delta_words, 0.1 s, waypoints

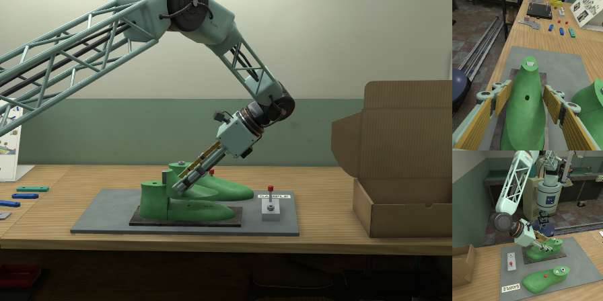R -122 541 1623, -74 67 3, 5 1 100, 73. Base. Camera 662, 0 27 96, 100 1 0

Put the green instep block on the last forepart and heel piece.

R down 8 tipaway 0 close 10 B500500500
